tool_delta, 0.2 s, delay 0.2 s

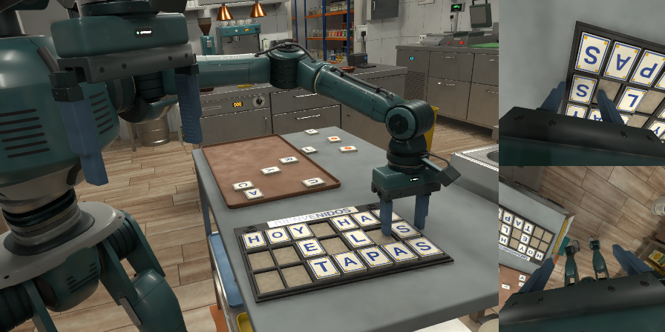R -108 102 338, 0 100 0, -59 0 -81, 110. L 260 382 605, 0 100 0, -98 0 -19, 58. Base. Camera 404, -3 36 93, 100 9 0

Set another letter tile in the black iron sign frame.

L500500494500500500505 B500500500
